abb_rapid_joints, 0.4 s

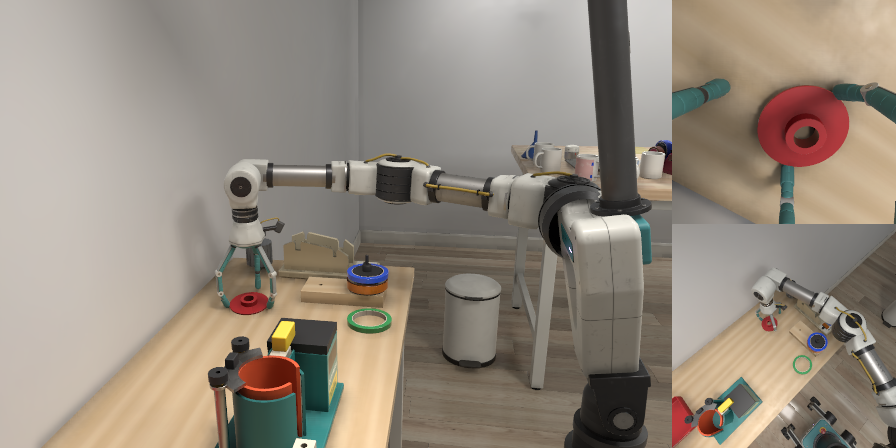R joints 102 26 -88 41 -94 93 98, 773 -232 14, 1 -5 -100, -12 99 -5, 110, tips 0 -65 199, 49 31 200, -50 33 200. Torso joints 217. Base. Camera 285 955 596, 22 -93 -30, -98 -22 -2
MoveAbsJ [101.8,25.7,-88.4,40.9,-94.0,92.9,98.3], vmax, fine, tool0;
g_MoveTo 109.6;
Set_thumb [0.0,-65.2,199.5];
Set_index [49.4,31.1,199.9];
Set_middle [-49.8,33.3,200.0];
Set_torso [216.9];
Set_base [0.0,0.0,0.0];

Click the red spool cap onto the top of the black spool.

MoveAbsJ [101.7,25.8,-88.5,41.1,-94.1,92.7,98.5], vmax, fine, tool0;
g_MoveTo 95.6;
Set_thumb [0.0,-65.2,200.0];
Set_index [46.9,34.2,199.8];
Set_middle [-46.8,31.3,200.0];
Set_base [0.0,-0.1,0.0];
